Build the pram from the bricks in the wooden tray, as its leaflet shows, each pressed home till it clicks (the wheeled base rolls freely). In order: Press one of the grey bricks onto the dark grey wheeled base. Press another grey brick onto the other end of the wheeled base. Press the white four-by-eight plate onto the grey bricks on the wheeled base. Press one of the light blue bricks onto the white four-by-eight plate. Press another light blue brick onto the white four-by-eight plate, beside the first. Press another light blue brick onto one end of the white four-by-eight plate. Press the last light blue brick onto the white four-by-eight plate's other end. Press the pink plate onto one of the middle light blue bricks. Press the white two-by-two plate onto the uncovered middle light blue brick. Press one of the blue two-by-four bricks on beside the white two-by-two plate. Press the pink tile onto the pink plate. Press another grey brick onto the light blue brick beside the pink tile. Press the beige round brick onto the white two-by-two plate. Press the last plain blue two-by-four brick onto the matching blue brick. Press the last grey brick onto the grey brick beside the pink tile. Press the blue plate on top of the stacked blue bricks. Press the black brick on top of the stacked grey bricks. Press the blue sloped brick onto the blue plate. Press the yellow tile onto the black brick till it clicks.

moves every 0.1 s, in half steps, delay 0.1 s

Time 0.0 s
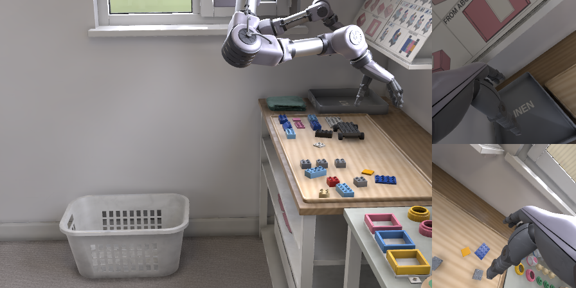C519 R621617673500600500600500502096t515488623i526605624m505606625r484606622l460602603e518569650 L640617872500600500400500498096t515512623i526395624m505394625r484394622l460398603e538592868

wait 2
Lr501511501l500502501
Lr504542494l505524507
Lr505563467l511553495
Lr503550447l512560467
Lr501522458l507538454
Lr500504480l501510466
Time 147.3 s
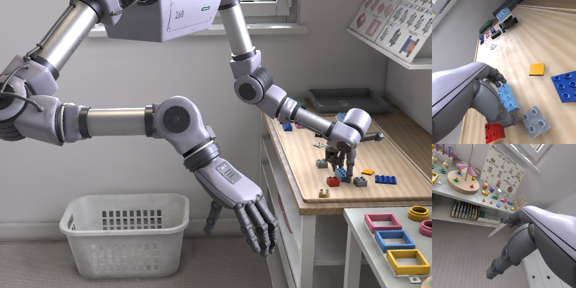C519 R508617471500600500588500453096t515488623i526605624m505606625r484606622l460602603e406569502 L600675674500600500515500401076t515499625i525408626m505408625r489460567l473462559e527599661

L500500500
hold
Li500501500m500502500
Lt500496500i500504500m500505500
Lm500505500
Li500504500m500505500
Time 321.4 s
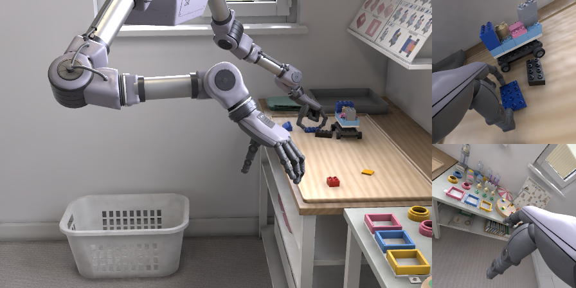C519 R529617541500600500595500469096t515488623i526605624m505606625r484606622l460602603e423569554 L595677797500599484401497484035t515488614i524420615m505455563r488457556l472460551e513580773

Lt500504505i500495506m500501504r500502503l500501503
Lt500507508i500494509m500501507r500501505l500501504
Lt501507507i501493507m500502507r500501505l500501505
Li501492505m500500506r500501505l500501505
Lt500501501i501488502m500500505r500501504
Lt499501501i501486501r500501504l500501503
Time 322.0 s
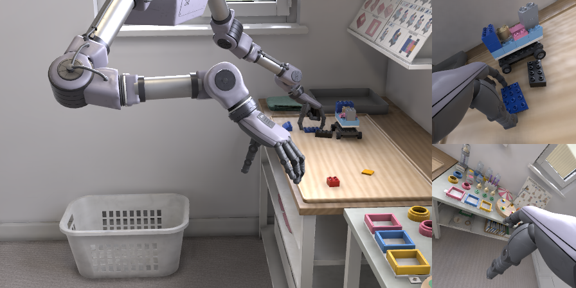C519 R529617541500600500595500469096t515488623i526605624m505606625r484606622l460602603e423569554 L596676797501599484401498484044t515497624i524419625m505457570r488459562l473462557e512580774

Li501485499
L497506496t500501500i501486499
L497496496
L499482497i500498500
L500466500t501487501i499517501m500500498r500500498l500500498
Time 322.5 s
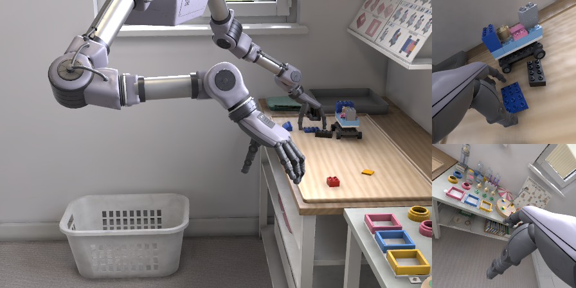C519 R529617541500600500595500469096t515488623i526605624m505606625r484606622l460602603e423569554 L595675797500599484401498484053t515498625i525402626m505457574r489459566l473463560e511579775

L500460500t501475499i498530499m500500497r500500497
L500460500t500502499i500498499m500500501r500500501l500500501
L500470500t499511499i501490499
L500484500l500500501
hold
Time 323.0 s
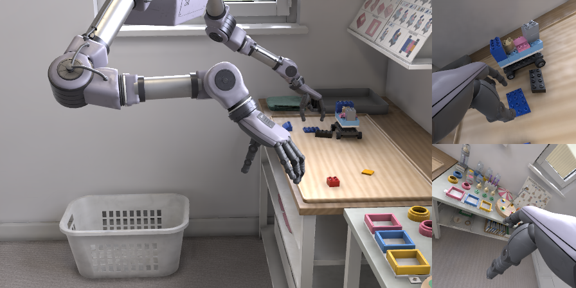C519 R529617541500600500595500469096t515488623i526605624m505606625r484606622l460602603e423569554 L595666797500599484401497484042t515491624i524411626m505457574r489460566l473463559e506574781

Lt500502500
hold
Lt501498500i500501500
Lt501493500i500506500m500500499r500500499l500500499
Lt500499500i500501500m500499500l500500501
Li500500499r500501500
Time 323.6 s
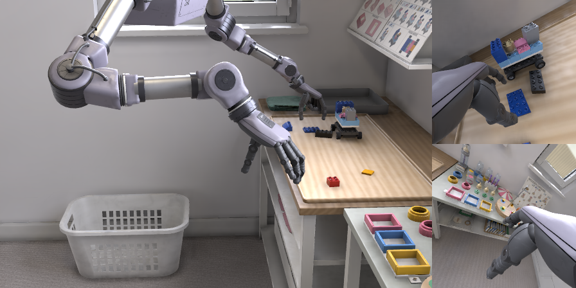C519 R529617541500600500595500469096t515488623i526605624m505606625r484606622l460602603e423569554 L595666797500599484401497484046t515495624i524411626m505457574r489459566l473463559e505574782

Ll500500501
hold
hold
L499508497515496501500
L501516494529494501500
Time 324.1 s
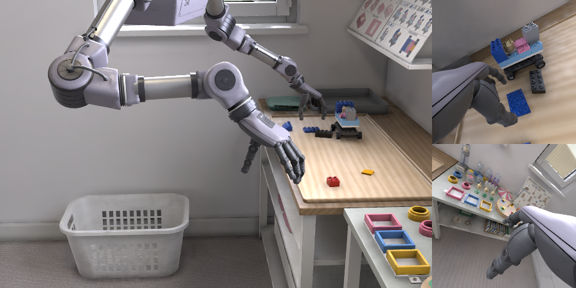C519 R529617541500600500595500469096t515488623i526605624m505606625r484606622l460602603e423569554 L595666797500599485401497483047t515496624i524411625m505456574r489460566l473463560e505574782

L499534488525494499500
L501544494514496498500
L501542498
L500534500
L500520500
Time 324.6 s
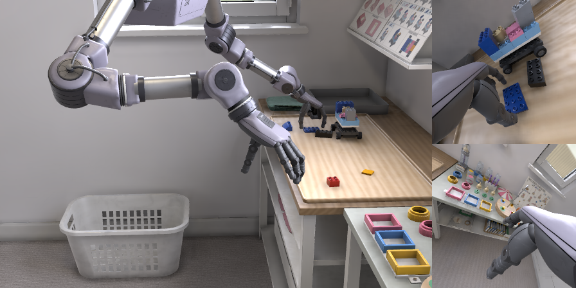C519 R529617541500600500595500469096t515488623i526605624m505606625r484606622l460602603e423569554 L595675796500600500402500480048t515496624i524411625m505456574r489460566l473463560e505583772

hold
hold
L496508500t500497498i500502498
L496512500t501494493i500505493
Lt500490489i499509489
L498510499t500487487i500505493
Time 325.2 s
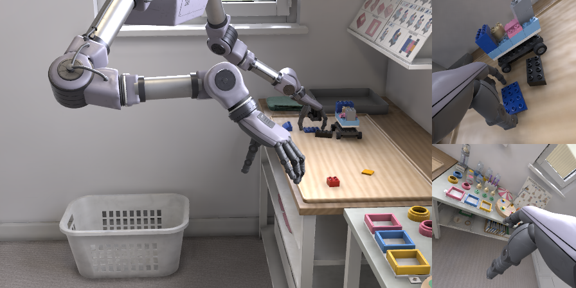C519 R529617541500600500595500469096t515488623i526605624m505606625r484606622l460602603e423569554 L595676797499600500402499480048t515498622i524414622m505456574r489460566l473463560e507584770

Lt500495494i500503495
Lt501497504i500505502m500501499r500499499l500500499
Lt500499506m500501498r500499498l500500498
L498502499t500494499i499507497m500500497r500500497l500500498
Li500506495m500500497r500500497l500500498
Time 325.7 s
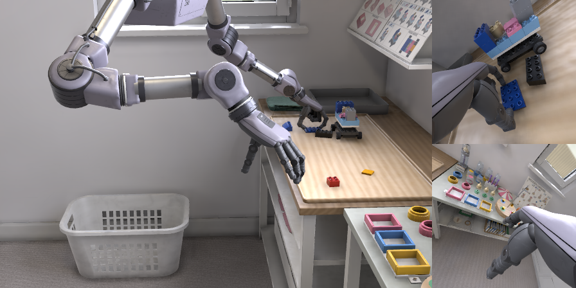C519 R529617541500600500595500469096t515488623i526605624m505606625r484606622l460602603e423569554 L596677797500600500402500480034t516488615i524421616m505457573r489460565l473463559e507585769

Lt500492496i499507495m500500497l500499498
L498502499t501492498i500509497r500499498
L498494499t501491499i499510498m500500498l500499498
L500484500i499511497r500500498
L501468503t501489498i499511497r500500499
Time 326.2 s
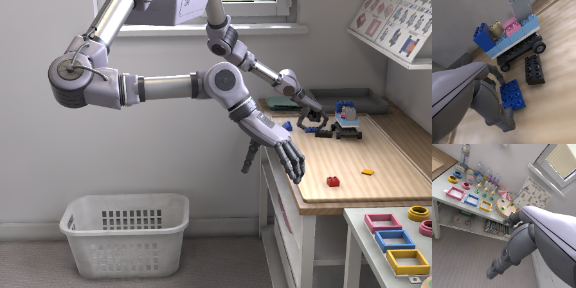C519 R529617541500600500595500469096t515488623i526605624m505606625r484606622l460602603e423569554 L595677796500600500402500480035t515488613i524419613m505457569r489459562l473462556e507585769

L501452503
L499432502t502487498i499512497m500500498r500499499l500500499
L500416500t502486498i499513497
L510406498
L522410496t501484497i499515496m500499499r500500499l500499499
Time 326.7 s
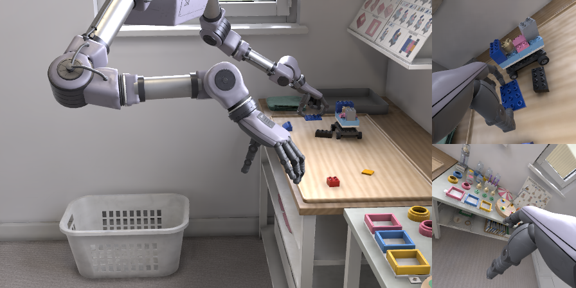C519 R529617541500600500595500469096t515488623i526605624m505606625r484606622l460602603e423569554 L595662797500600501402500479035t515488613i524420613m505456567r488458560l473461555e500576781

L545420491498502499500
L565440491497504501500t502483496i499516495m500499499r500500498l500499499
L584456489500504500500
L593470489t502481496i499518495m500500499l500500499
L587492488500502500500
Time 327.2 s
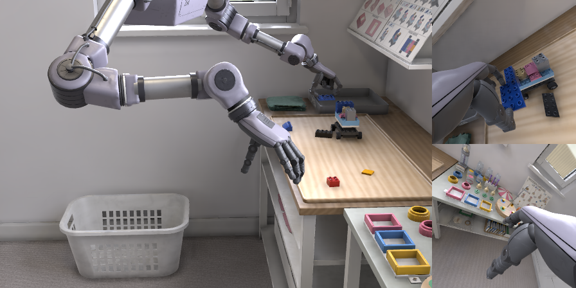C519 R529617541500600500595500469096t515488623i526605624m505606625r484606622l460602603e423569554 L609643795500600500402500482035t515488613i524420613m505455566r488458558l472460553e508567787

L577504490500504500500t502480496i499519494m500500498r500499499l500500499
L554516491t502479495i498520493l500500499
L530522495
L513518497t502477495i498521493m500500499r500500499
hold
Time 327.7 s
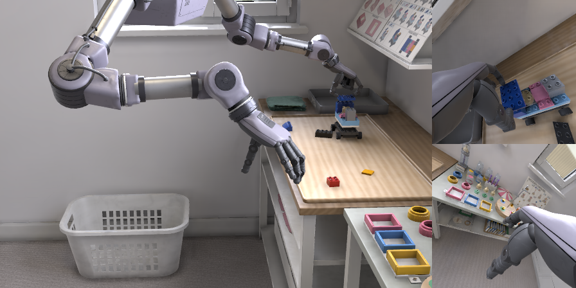C519 R529617541500600500595500469096t515488623i526605624m505606625r484606622l460602603e423569554 L626644792500600500401500484035t515488613i524420613m505455564r488457557l472460552e525576772

hold
hold
hold
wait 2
L496504504497498501500
L490508506496498503500
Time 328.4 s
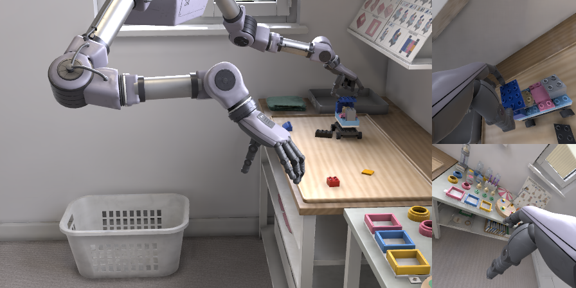C519 R529617541500600500595500469096t515488623i526605624m505606625r484606622l460602603e423569554 L627645792500600500401500483035t515488614i524420613m505455563r488457556l472460552e525577771

L493508505
L499504502497500501500
L501504498
L500506500
L500508500t503478494l500499499
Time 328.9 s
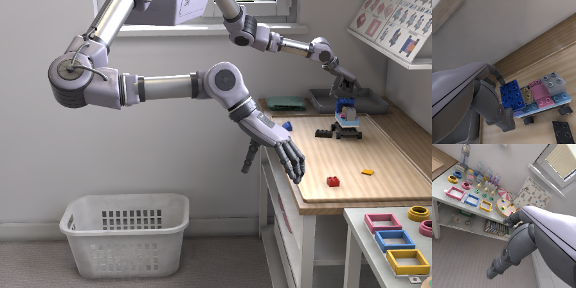C519 R529617541500600500595500469096t515488623i526605624m505606625r484606622l460602603e423569554 L625647793499600497402499483035t515488614i524420613m505455563r488457556l472460552e526576771

L503508499
L499512497
L494520495499500502500
L490528493
L487536491501500503500
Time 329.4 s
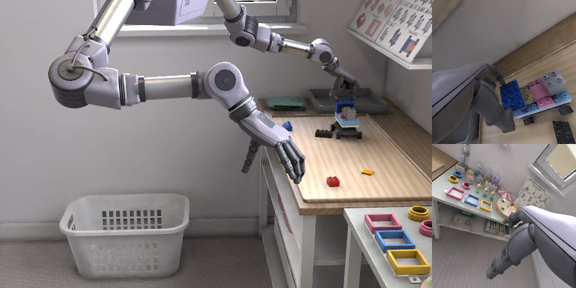C519 R529617541500600500595500469096t515488623i526605624m505606625r484606622l460602603e423569554 L626648793499600498402499483036t515489613i524421613m505455563r488457556l472460551e526577770

L483540489
L481544488498498504500t502477496
L480544490t502478497i499519495
L482540491t502479498i499518496
L488520496499500502500t502481498i499517497
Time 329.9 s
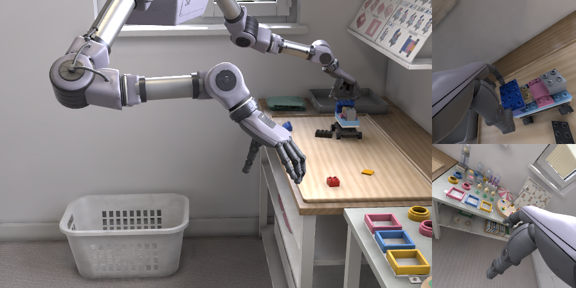C519 R529617542500600500595500469096t515488623i526605624m505606625r484606622l460602603e423569554 L626649793499600498402498483036t514489611i524420611m505455563r488457556l472460551e526578770

L497502501500500500500t502482498i499516497
L501498503i499515497
Lt502482497i499516496
Lt502480496i499518495
Lt502479496i498519494
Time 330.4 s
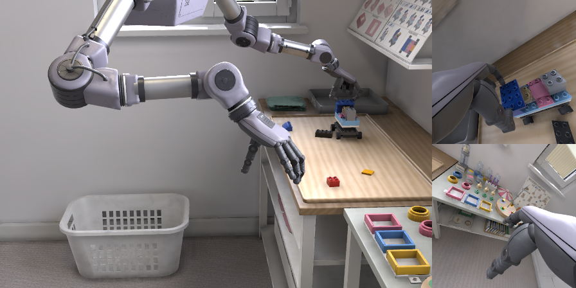C519 R529617541500600500595500469096t515488623i526605624m505606625r484606622l460602603e423569554 L626649793499600498402498483036t514488613i524420612m505455563r488457556l472460551e527577770

Lt502484497i499515496
L500500500t501494499i500505499
Lt500501500i500500501
Lt500501501i500499501
Lt500502502i500498502
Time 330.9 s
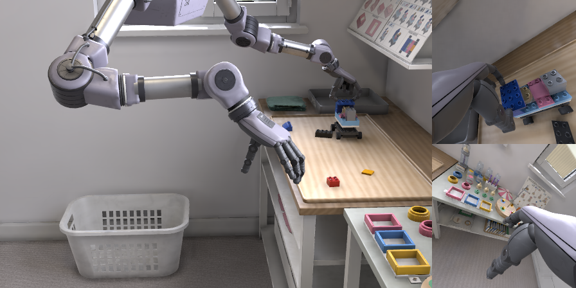C519 R529617541500600500595500469096t515488623i526605624m505606625r484606622l460602603e423569554 L626649793499600498402498483036t514489613i524420613m505455563r488457556l472460551e527577770

L500500500t500502503i500498503
Lt500503504i500498503
Lt500502503
hold
L500500500
L500498500
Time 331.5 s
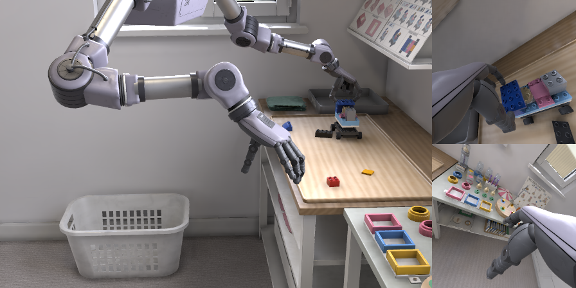C519 R529617541500600500595500469096t515488623i526605624m505606625r484606622l460602603e423569554 L626648793499600498402498483041t514493618i524417617m505455563r488457556l472460551e527577770

L500496500
L500494500
L500488500t500499499i500499501m500500502r500501501l500501501
L500480500m500501506r500501505l500501504
L500474500t501499498m500500506r500502506l500501504
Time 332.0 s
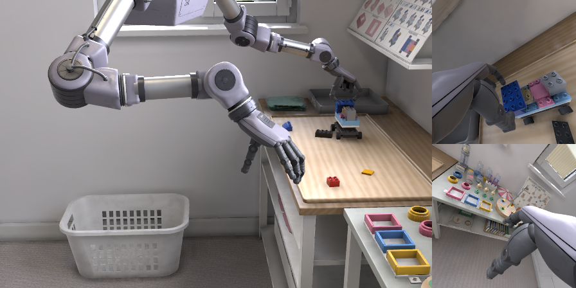C519 R529617541500600500595500469096t515488623i526605624m505606625r484606622l460602603e423569554 L626647793499600498402498483041t514492618i524417617m505455563r488458556l472460551e526577771

L500474500t501499499m500500506r500502506l500501505
L500484500m500500505r500501505l500501504
Lm500501504l500501504
Lr500500502
Lm500500501r500500501l500501501
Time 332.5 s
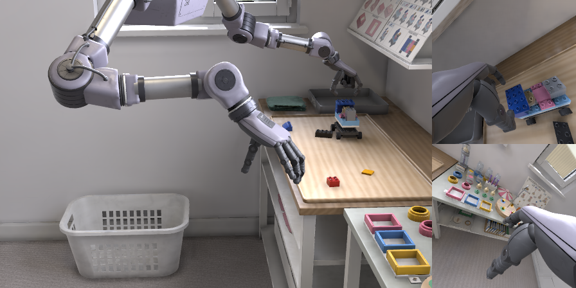C519 R529617541500600500595500469096t515488623i526605624m505606625r484606622l460602603e423569554 L626642793499600498402498483039t515490616i524416618m505456573r489460565l473462558e524575774

Lm500500501
Lt500502502i500497503m500500505
Lt500508507i501490507m500495523
Lt500516507i501486507m500472543
Lt500517505i501486504m500448544
Lt500513501m500445526
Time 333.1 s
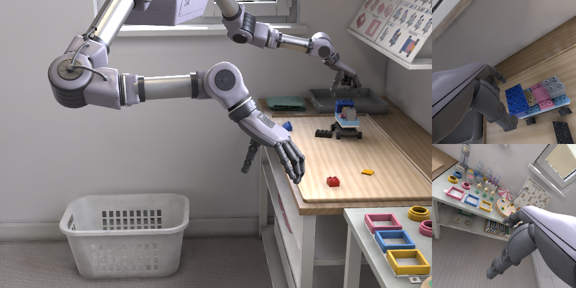C519 R529617541500600500595500469096t515488623i526605624m505606625r484606622l460602603e423569554 L626642793499600498402498483065t515503623i525403625m505443610r489460566l473463559e524575774

Li501494499m500463507
Lm500484500
hold
Lm500498500
L500496500t500494502i500502501m500502500
L501476498t500491501i499505501m500505500
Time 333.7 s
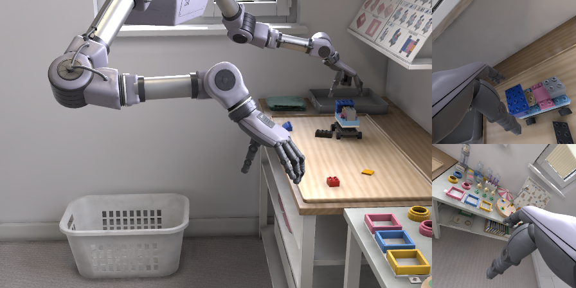C519 R529617541500600500595500469096t515488623i526605624m505606625r484606622l460602603e423569554 L626642793499600498402498483096t515512623i526395624m505394626r489460566l473463559e524575774

L503452495i499508501m500509500
L505428485501502498500i499509500m500510500
L508414471500506500500t500496500i500504500m500505500
L511416452500510500500t500496500i500504500m500504500
L513424435500514500500t500494501i500501500
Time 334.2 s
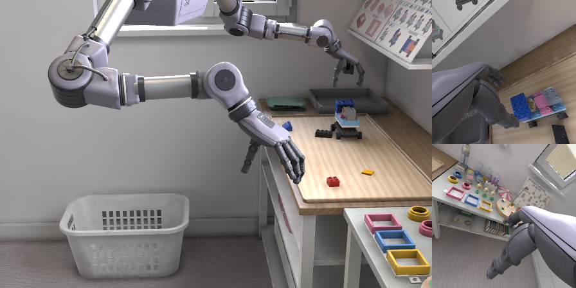C519 R529617541500600500595500469096t515488623i526605624m505606625r484606622l460602603e423569554 L627628790499600498401499485082t515502624i525405626m505405625r489460566l473463559e522568781

L505444420500520500500t500486501i500506501m500507500r500500498l500500498
L494468414500526500500t500500499i500501500m500501500r500500501l500500501
L471508429500532500500t500496500i500502500m500502500r500499500l500500501
L448546460500532500500t500507499i500499499m500498500r500500501
L437568491500528500500
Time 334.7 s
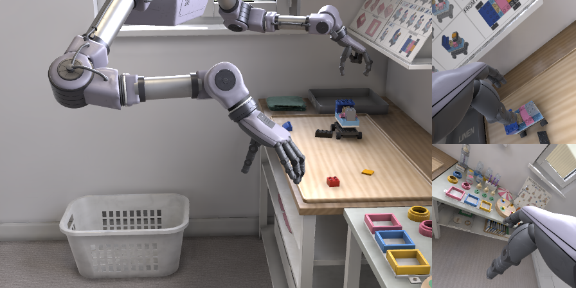C519 R529617541500600500595500469096t515488623i526605624m505606625r484606622l460602603e423569554 L626617770500600500400500505071t515494625i525409626m505409625r489460566l473463559e520566784

L438580511500522500500
L442588522500516500500i500499500
L448590527498512499500
L455594527498510499500
L463594524500508500500
